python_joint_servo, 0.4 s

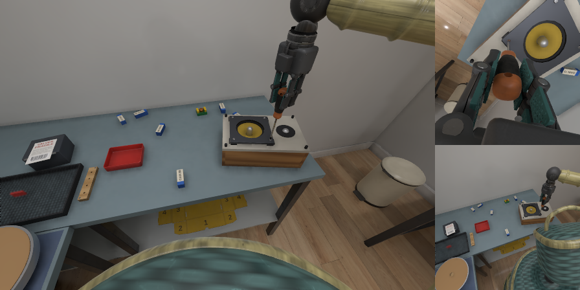R joints 124 49 80 116 -63 -95 -58, 603 -166 293, -1 0 -100, 83 56 -1, 31. Torso joints 519. Base. Head 3 46. Camera 130 4 568, 69 4 -72, 6 -100 0
arm.servo_j([2.158, 0.849, 1.401, 2.017, -1.102, -1.661, -1.013])
arm.gripper.move(0.031)
torso.move(0.519)
base.move(0.000, 0.000, 0.000)
head.move(0.058, 0.802)

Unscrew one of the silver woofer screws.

arm.servo_j([2.068, 0.856, 1.505, 2.014, -1.131, -1.713, -1.860])
arm.gripper.move(0.021)
torso.move(0.518)
